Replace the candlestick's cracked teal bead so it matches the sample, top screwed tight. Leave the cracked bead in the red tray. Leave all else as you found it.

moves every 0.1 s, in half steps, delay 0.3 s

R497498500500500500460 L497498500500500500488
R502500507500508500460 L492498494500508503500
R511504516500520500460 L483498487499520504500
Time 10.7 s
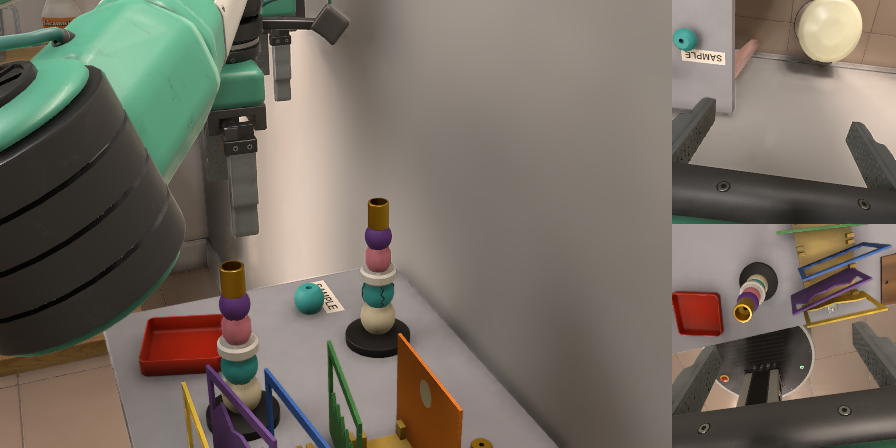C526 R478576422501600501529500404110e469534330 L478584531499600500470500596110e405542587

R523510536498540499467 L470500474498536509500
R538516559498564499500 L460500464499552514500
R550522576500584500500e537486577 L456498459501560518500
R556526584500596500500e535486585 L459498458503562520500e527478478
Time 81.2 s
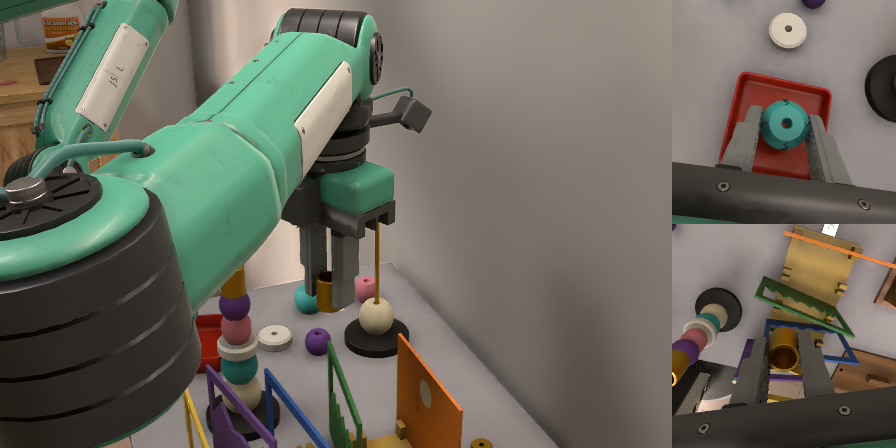C526 R499598417500600500572500431023e471546329 L455633465557582507512500401037e445535534

L497504500
hold
hold
hold
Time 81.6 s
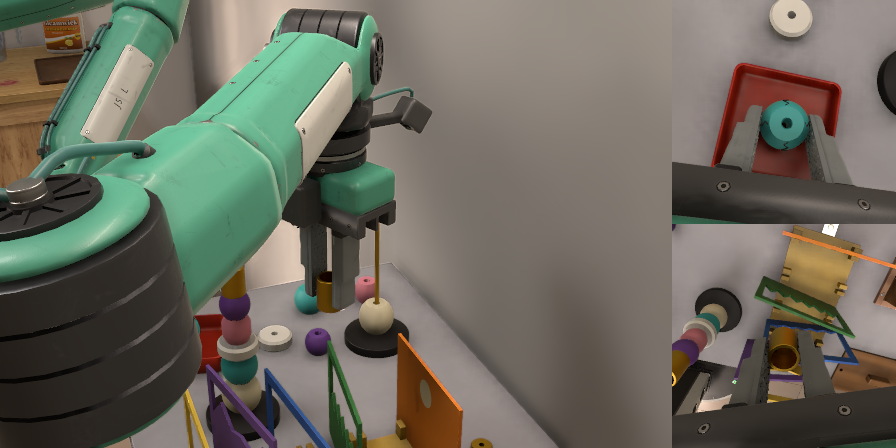C526 R500598417500600500572500431023e471546329 L455639465557582507512500401037e446540533

L497502500
L496508502
L496510502
L499510502
L499510502
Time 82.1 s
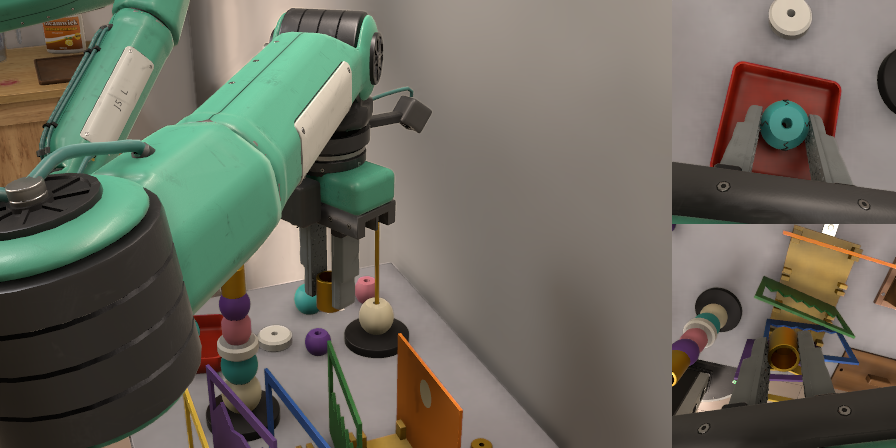C526 R499598417500600500572500431023e471546329 L455640464557582507512500401037e446540532

L497510500
L497510500
L497498500
hold
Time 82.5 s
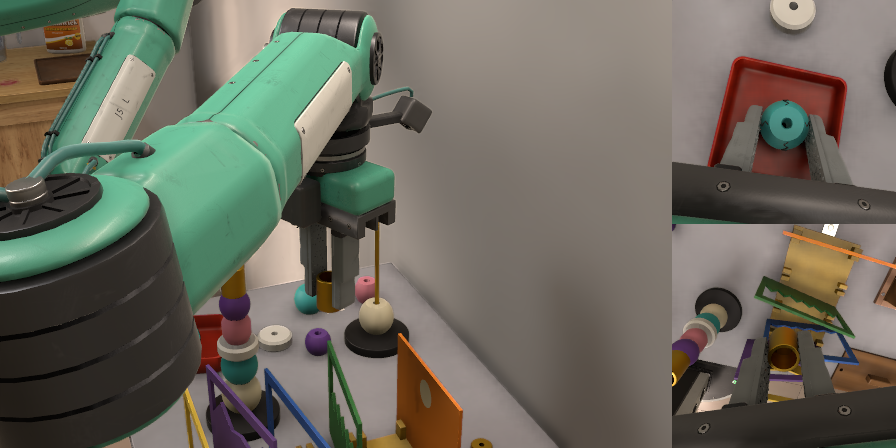C526 R500598417500600500572500431023e471546329 L455642465557582507512500401037e447542532

hold
L499498502
hold
hold
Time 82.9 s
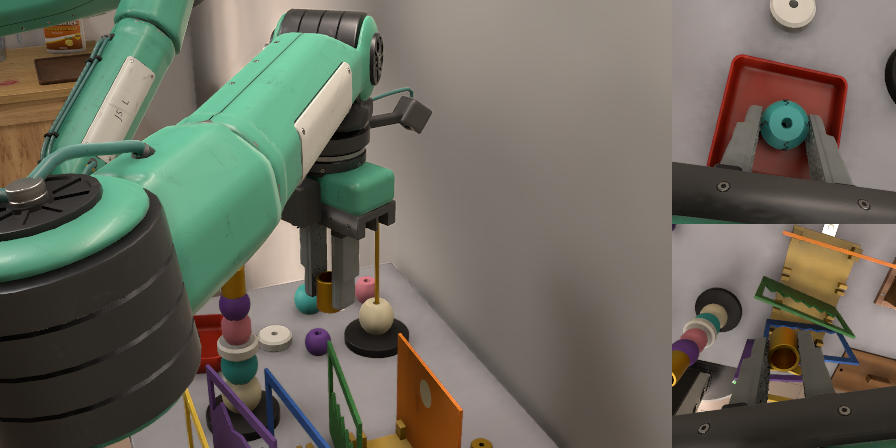C526 R500598417500600500572500431023e471546329 L455642465557582507512500401037e447543532

L499498502500500500510
hold
hold
hold
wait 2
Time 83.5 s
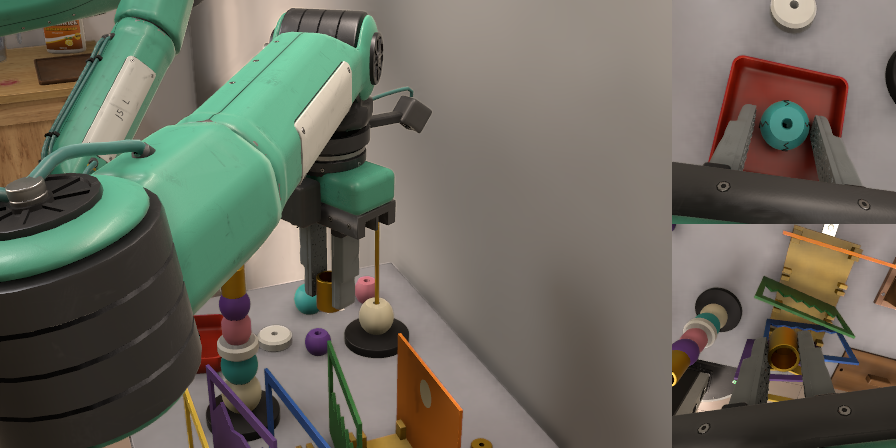C526 R499598417500600500572500431023e471546329 L455642465557582507512500401047e447543532

L497484500
L497466500
L502440504
L510426510500500500505
L536442528
L566472546
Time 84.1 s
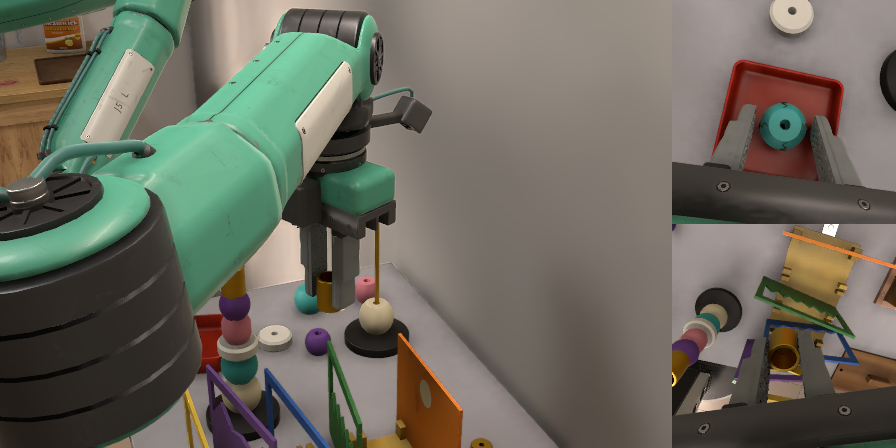C526 R500598417500600500572500431023e471546329 L455639465557582507512500401047e446540533

L592494564
L603502572
L601504573
L590504564e478500538
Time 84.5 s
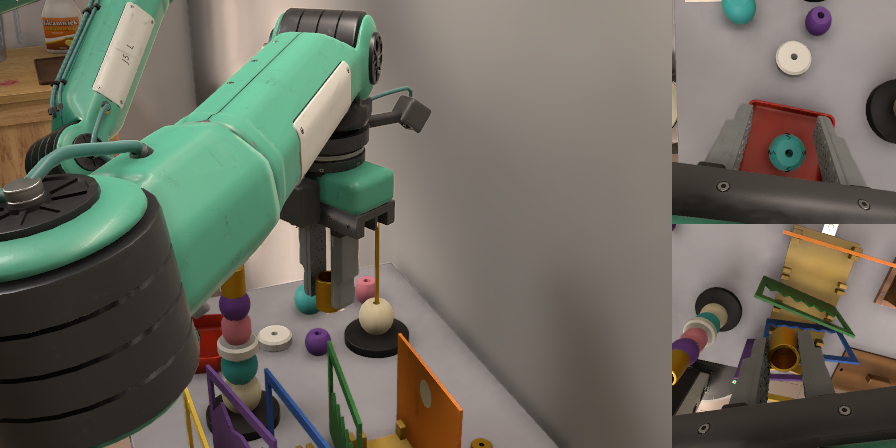C526 R499597417500600500572500431023e471546329 L463628470557582507512501401052e440530541

L565502547e487498520
L540500531
L517498513
hold
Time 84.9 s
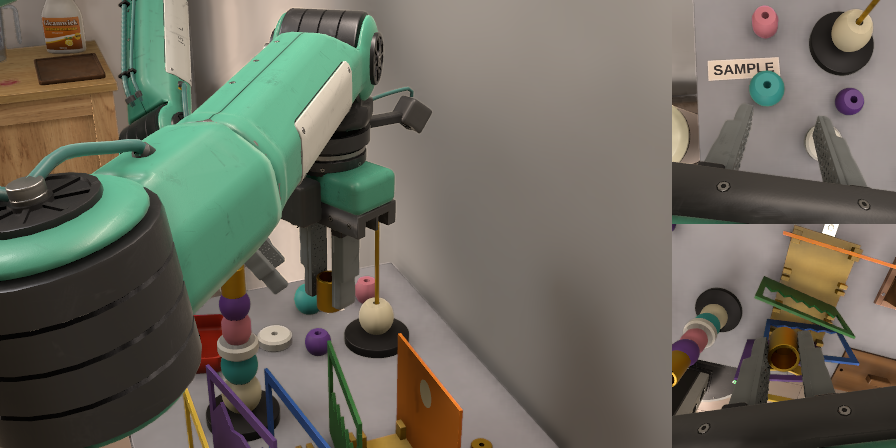C526 R500598417500600500572500431023e471546329 L484629484556582507512500401052e434529553

hold
L497498500
L499500502
L500512503
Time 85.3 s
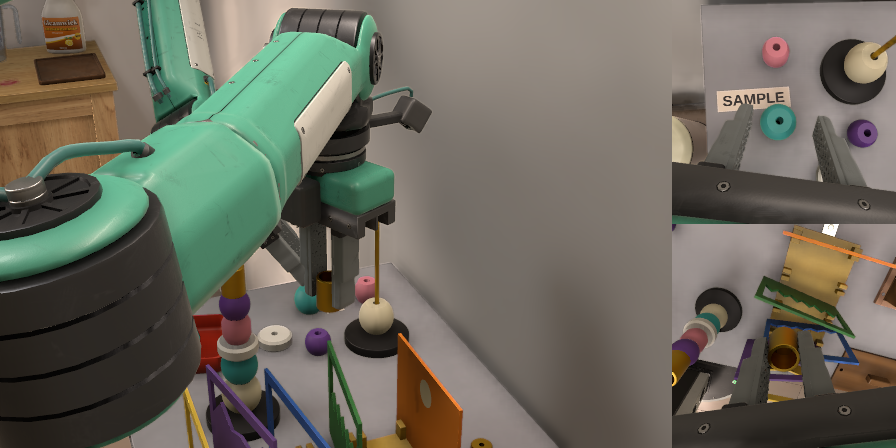C526 R499598417500600500572500431023e471546329 L490630488557582507512500401052e433529554

L502528504
L503548502e514548501
L506558502e512576514
L503548502e507570518
L500532503e505542506
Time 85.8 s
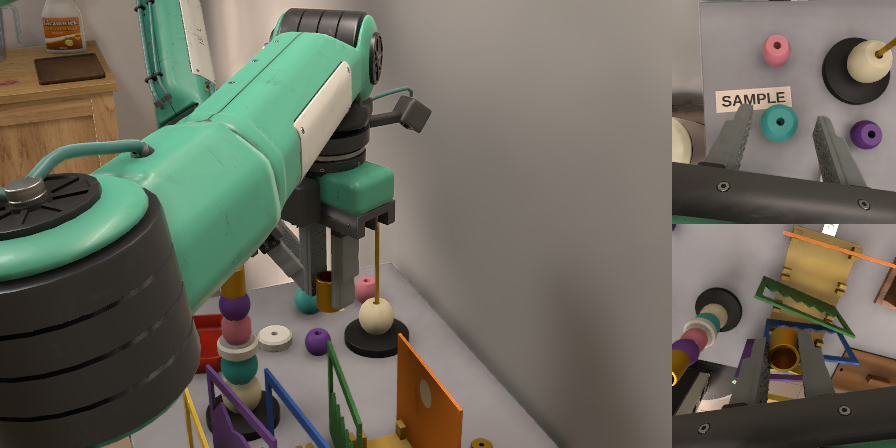C526 R499598417500600500572500431023e471546329 L490632488557582507512500401052e434531554

L499512502
hold
L497498500
L497498500498500499479
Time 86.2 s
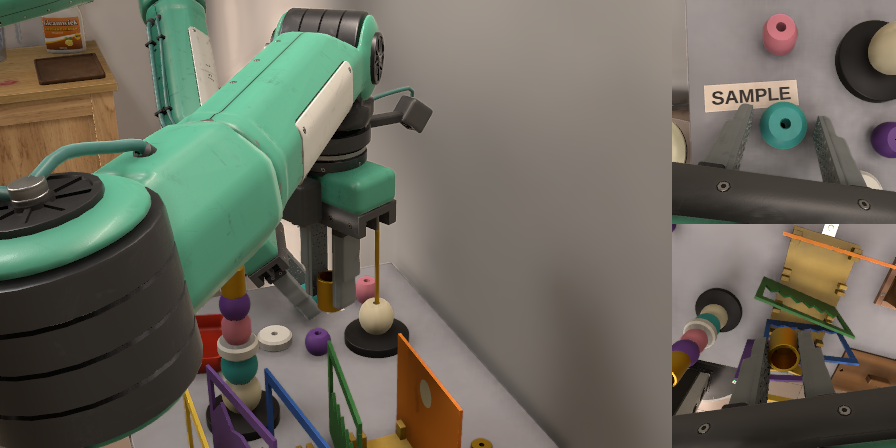C526 R500597418500600500572500431023e471545329 L491642489556582507512500401052e436543556

hold
hold
hold
L499496502
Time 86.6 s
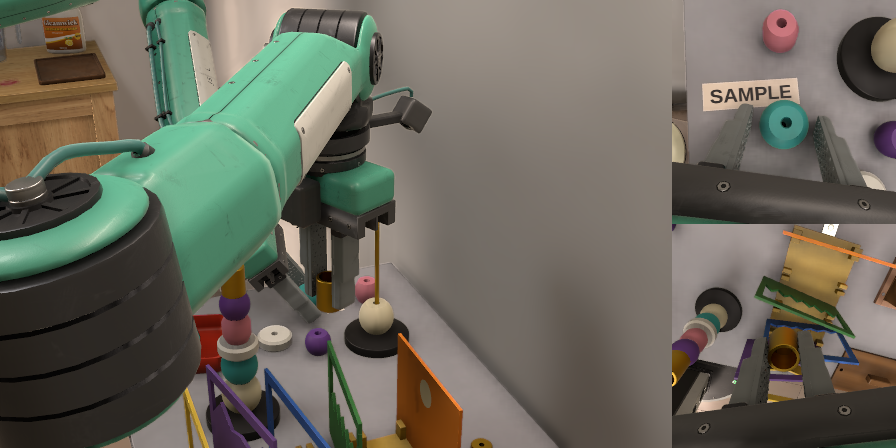C526 R499598417500600500572500431023e471546329 L491643488557582507512500401043e436544556

L499484502500500500493
L498466499500500500504
L503440492
L507418485
L513406470
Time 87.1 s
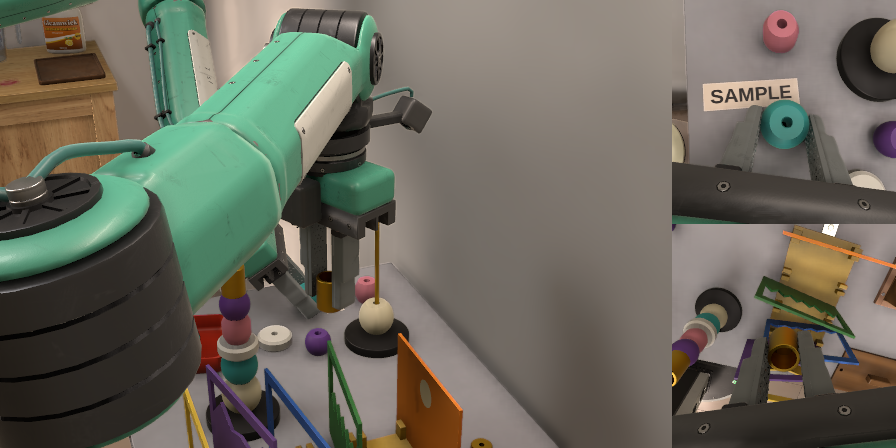C526 R500598417500600500572500431023e471546329 L491642489557582507512500401036e436543556

L520404457
L525404451
L523404450
L521410453e499448462
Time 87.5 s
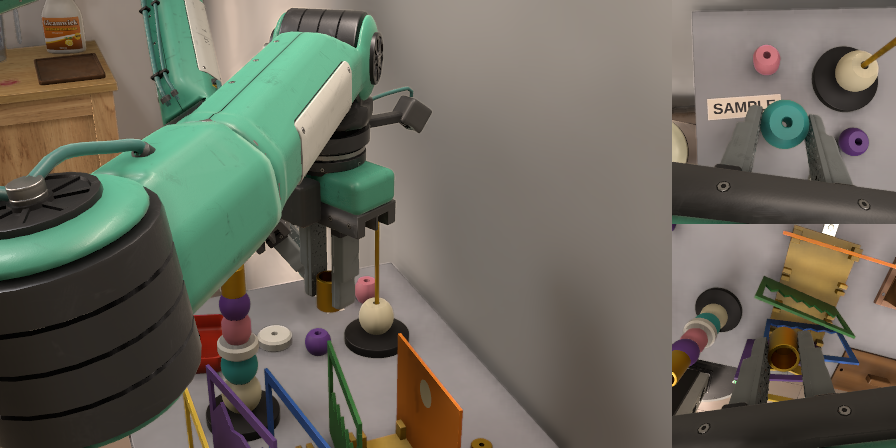C526 R499598417500600499572500431023e471545329 L493627485557582507512500401036e434532555

L520418457
L516438467
L510460480
L503480492
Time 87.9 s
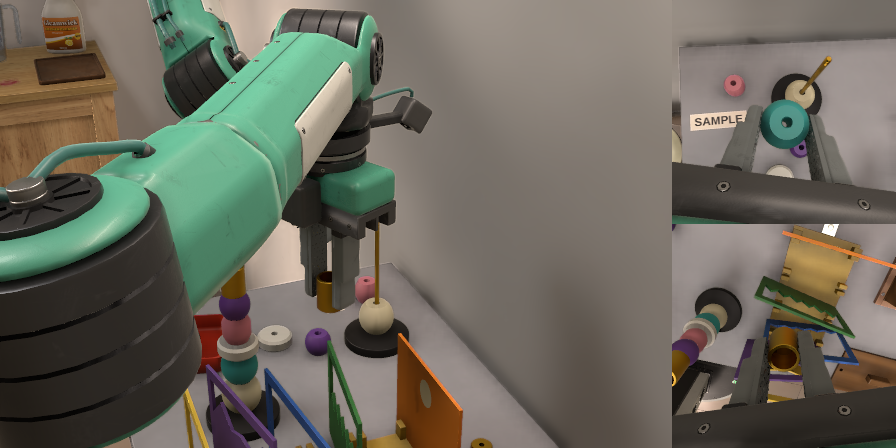C526 R500598417500600500572500431023e471546329 L498608475557582507512500401037e434521547

hold
hold
hold
L508500503
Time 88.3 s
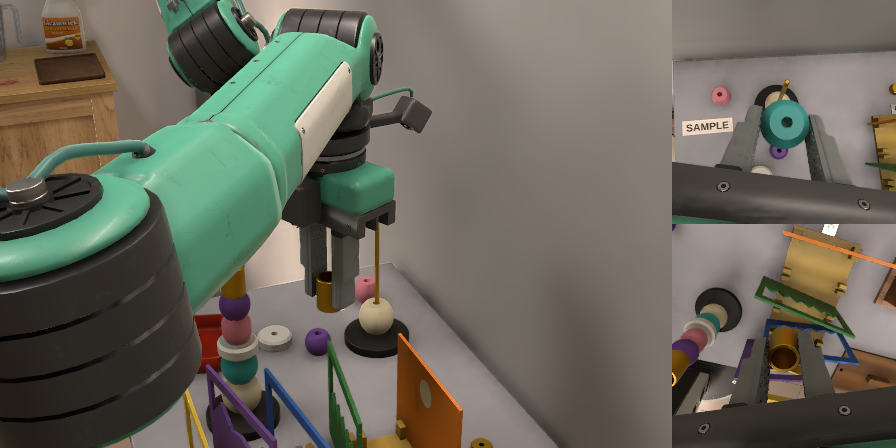C526 R500598417500600500572500431023e471545329 L501599470557582507512500401037e434516543

L519502505
L535506507
L544508509
L539508508
L526504505
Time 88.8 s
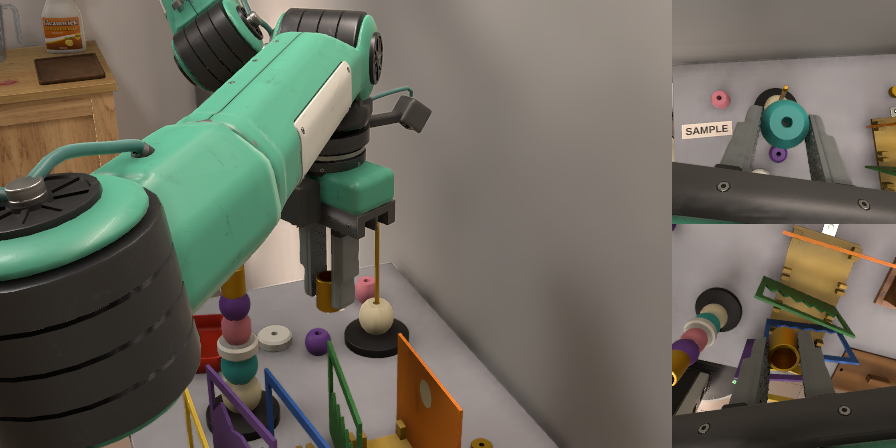C526 R499598417500600500572500431023e471545329 L503599470557582507512500401037e434517543

L513508503
L502514501
L497520500
L497524500e507508491
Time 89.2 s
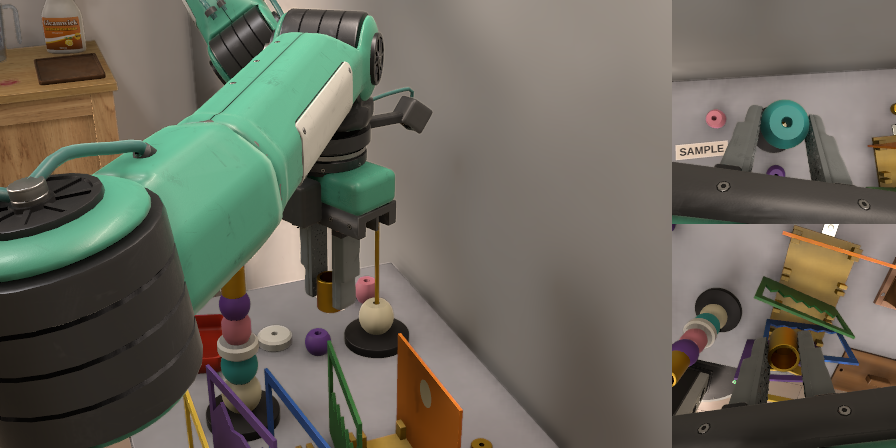C526 R500598417500600500572500431023e471545329 L511601471557582507512500401037e436520542

L499540502e513520490
L499556502
L498574503
L498582503
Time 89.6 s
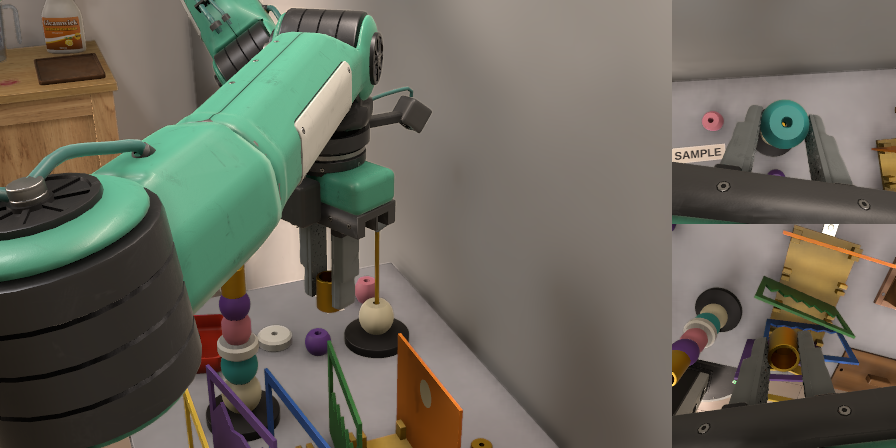C526 R499598417500600500572500431023e471546329 L512605471557582507512500401037e438522541

L497576500
L497564500
L497544500
L496528502500500500515e507516491
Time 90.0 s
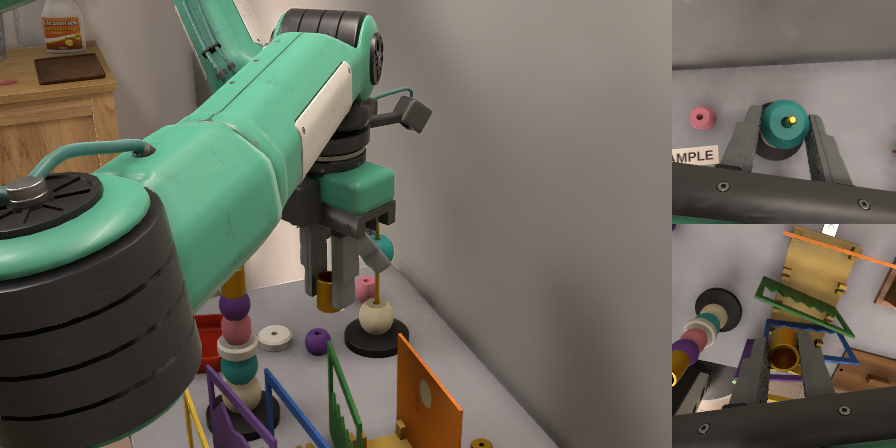C526 R500598417500600500572500431023e471545329 L512620471557582507512500401037e441531540

Le503504492
L497500500
hold
hold
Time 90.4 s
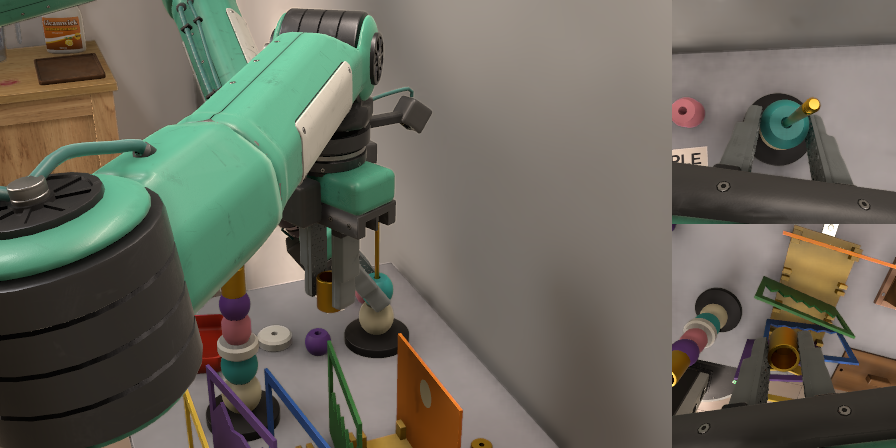C526 R500598417500600500572500431023e471545329 L512631471557582507512500401047e444538538

L488494499
L474490498
L450484497
L428482495501500498503
L411490494
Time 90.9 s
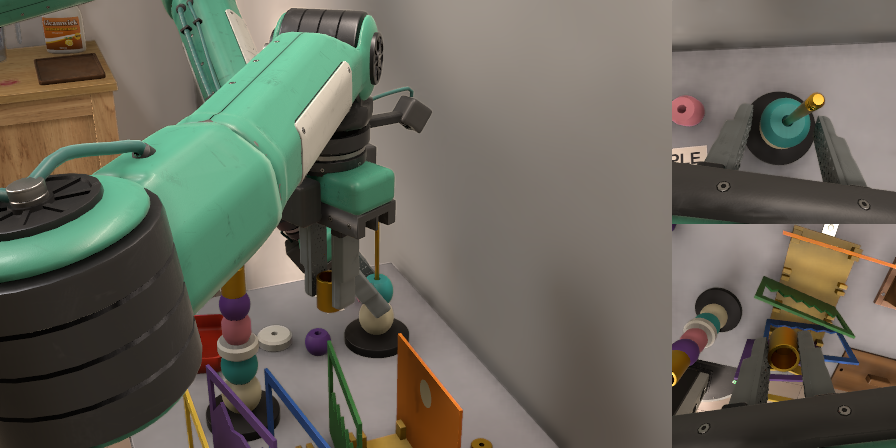C526 R500598417500600500572500431023e471546329 L511631471557582507512500401052e444537538

L404502494500500500500
L407508496
L417508499
L439506501e500500500
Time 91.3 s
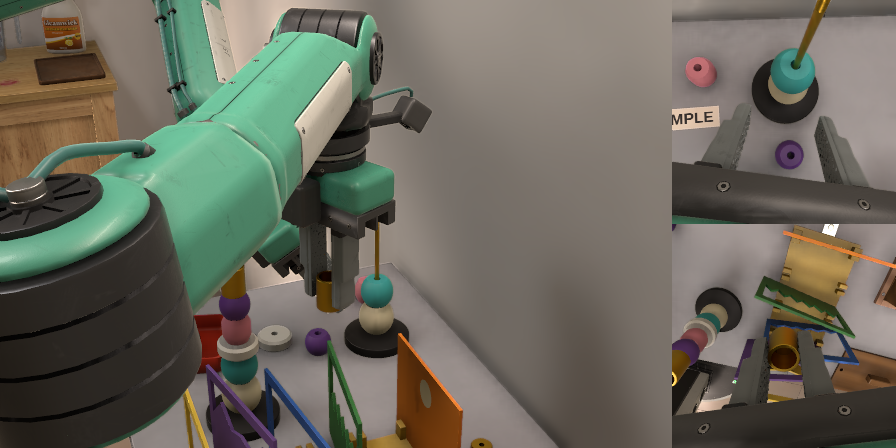C526 R499598417500600500572500431023e471546329 L498628470557582507512500401055e442534541

L460504499
L481502498
L492500501
hold
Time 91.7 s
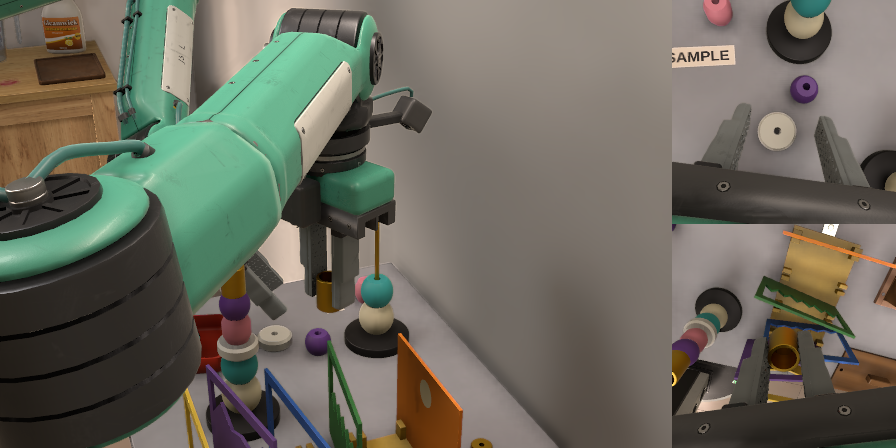C526 R499598417500600500572500431023e471546329 L481630469557582507512500401055e441534543

hold
L503512502
L509528502
L509548502
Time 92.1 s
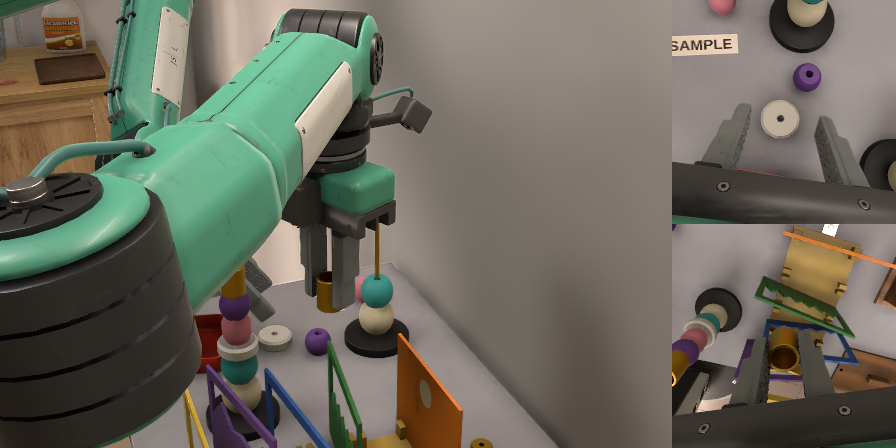C526 R500598417500600500572500431023e471545329 L479630469557582507512500401055e441534543

L509556502
L506548502
L502530501
L497514500
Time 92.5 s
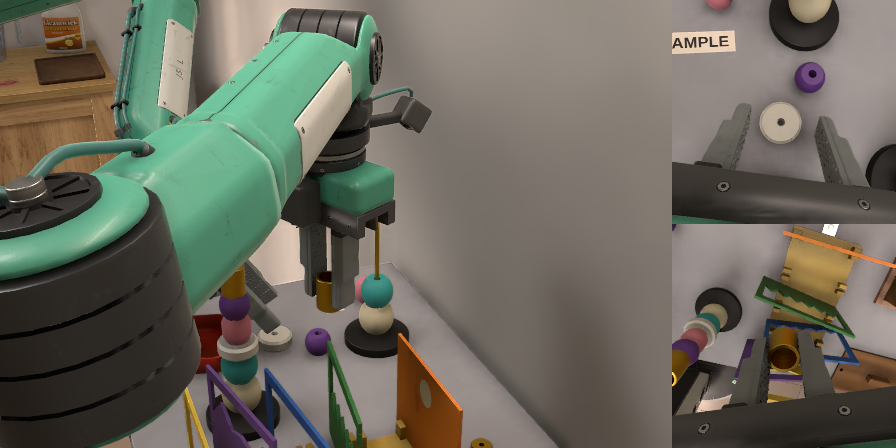C526 R499598417500600500572500431023e471545329 L480636469557582507512500401055e442538542

hold
hold
L499498502500500500479
hold
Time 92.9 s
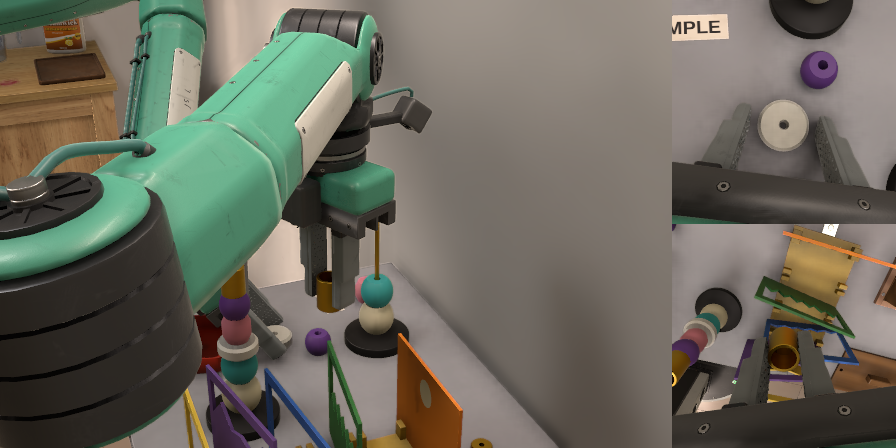C526 R499598417500600500572500431023e471545329 L481643470557582507512500401055e444544541

hold
hold
L499496502
L499484502
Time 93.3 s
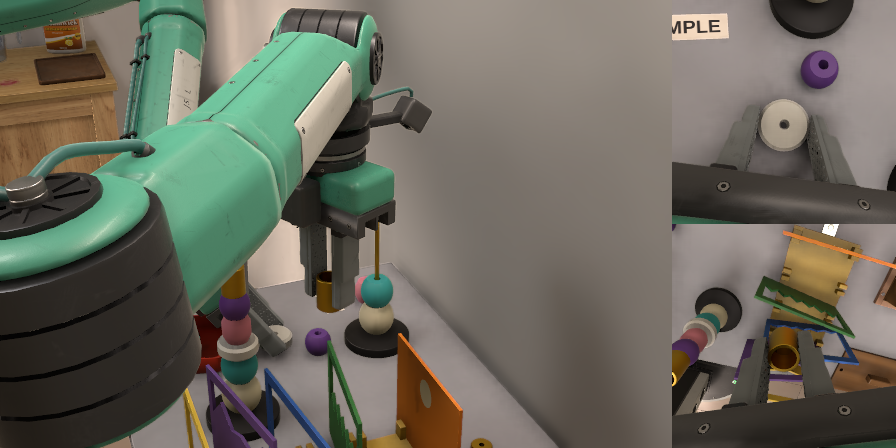C526 R499598417500600500572500431023e471545329 L481643470557582507512500401040e444544541

L500468500
L504442501
L514420501
L529406502
L543402500e478432503
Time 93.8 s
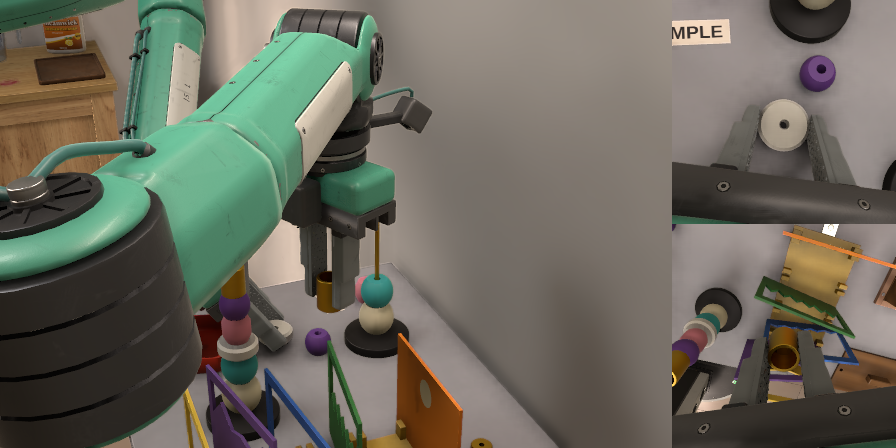C526 R500598417500600500572500431023e471545329 L482641470557582507512500401040e443542541

L550402501
L551404499
L549408502
L544416501
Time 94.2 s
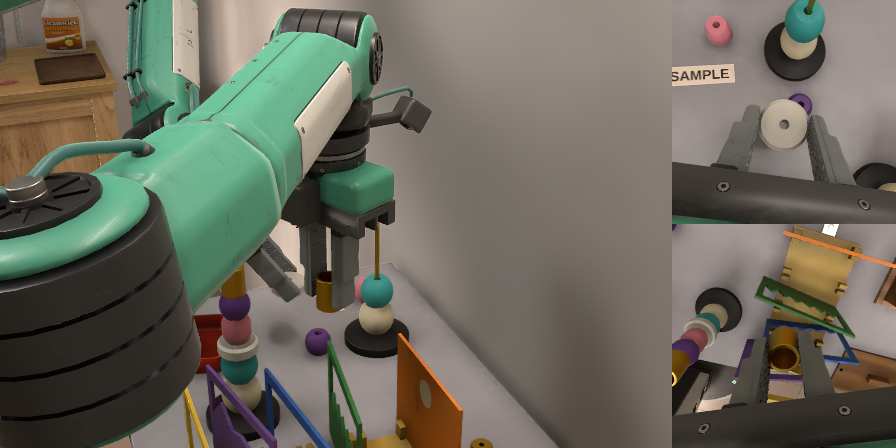C526 R499598417500600500572500431023e471546329 L488623470557582507512500401040e439529543

L532436502
L520460500
L509480502
hold
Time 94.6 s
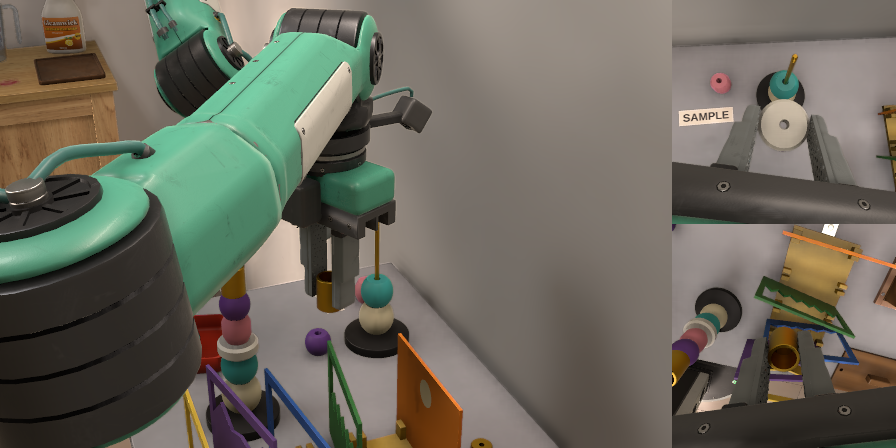C526 R500598417500600500572500431023e471546329 L498604470557582507512500401040e435519544

hold
hold
hold
hold
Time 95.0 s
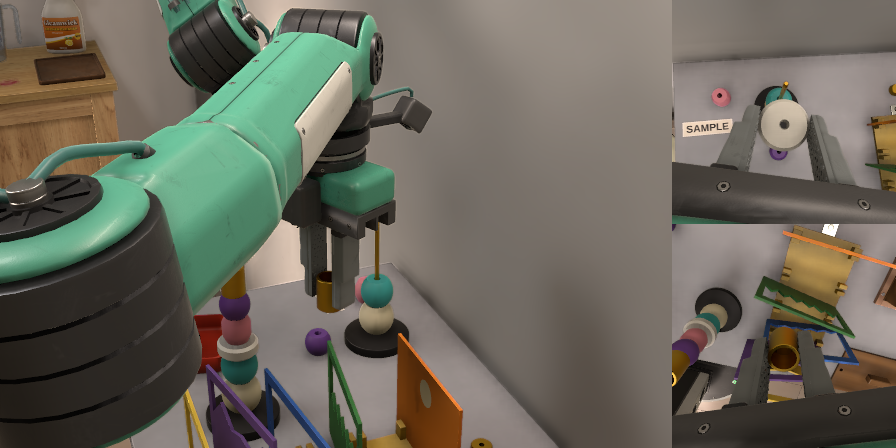C526 R500598417500600500572500431023e471546329 L501599470557582507512500401040e434517544

L497500500
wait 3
L506500502
L518502503
L535504507e509510492
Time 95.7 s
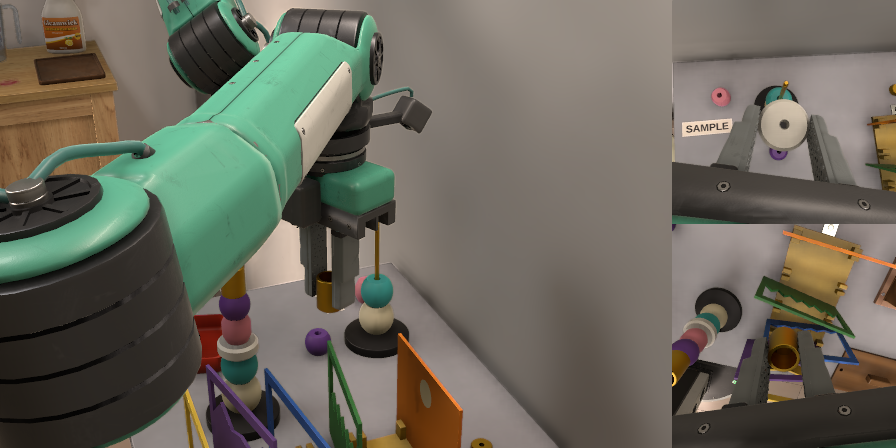C526 R499598417500600500572500431023e471546329 L501599470557582507512500401040e434517543

L545506510
L539504508
L526504505
L512508504
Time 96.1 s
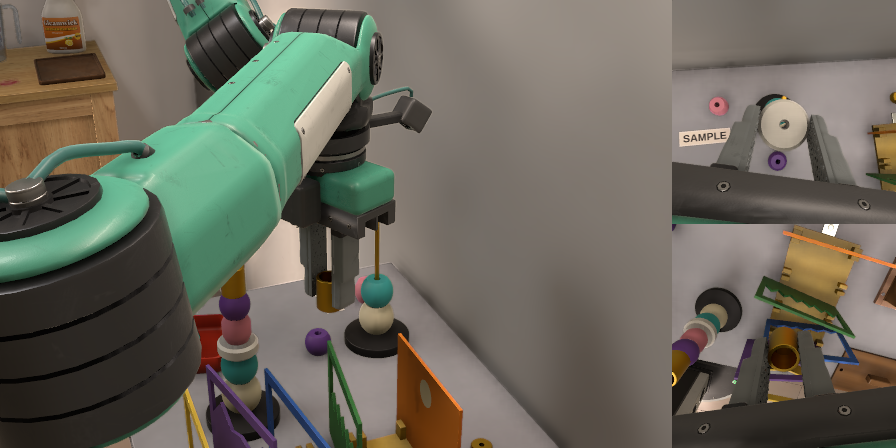C526 R500598417500600500572500431023e471546329 L507600470557582507512500401040e435518543

L502516501
L497520500
L497524500
L498542503
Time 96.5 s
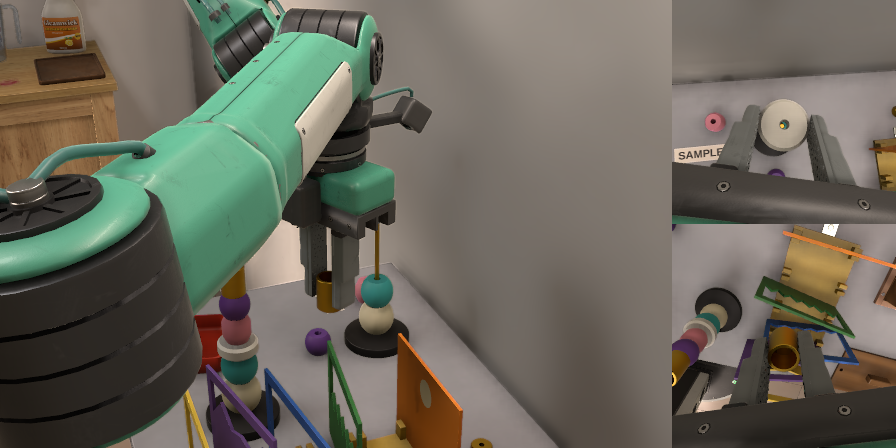C526 R499598417500600500572500431023e471546329 L512602471557582507512500401040e437521542

L498560503
L499568502e519538489
L497564500
L497546500
